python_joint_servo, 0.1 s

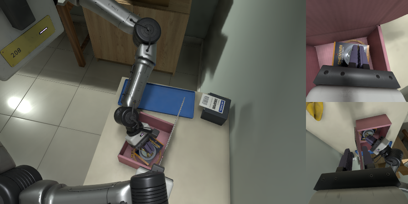R joints 63 26 -46 70 74 -99 -61, 644 -194 259, -2 34 -94, -100 -7 0, 30. L joints 72 8 -110 84 23 -57 -89, 576 -64 87, 68 -20 -71, -28 -96 0, 3. Torso joints 417. Base. Camera 650 -309 856, -17 50 -85, 90 42 7
right.servo_j([1.107, 0.460, -0.811, 1.215, 1.288, -1.721, -1.068])
right.gripper.move(0.030)
left.servo_j([1.254, 0.144, -1.923, 1.474, 0.394, -1.003, -1.545])
left.gripper.move(0.003)
torso.move(0.417)
base.move(0.000, 0.000, 0.000)

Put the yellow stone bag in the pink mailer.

left.servo_j([1.252, 0.143, -1.924, 1.472, 0.392, -1.001, -1.544])
left.gripper.move(0.036)
